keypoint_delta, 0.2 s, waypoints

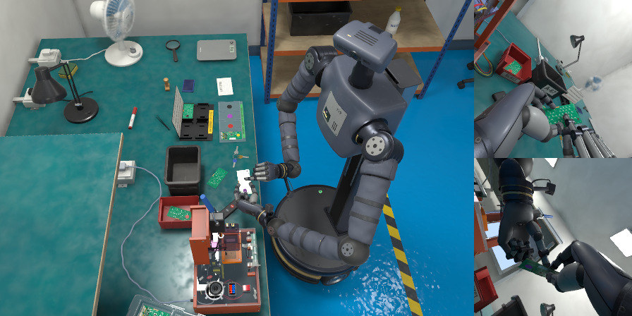R 36 1381 910, -99 8 -9, -2 -85 -53, 0, tips 15 41 123, 17 54 125, 6 46 63, -10 43 56, -22 42 51. L 24 1390 881, -6 5 100, 99 -12 7, 18, tips 15 -23 124, 15 -69 126, 7 -44 65, -10 -41 58, -21 -40 53. Base. Camera 1542, 0 81 59, 100 0 0

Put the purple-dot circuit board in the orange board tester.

R501500500500504502500496498t500497500i499503500m500499500r500500500l500500500 L500500500485502499515498501t500489497i501512497m500499498r500500499l500500499 B500500500
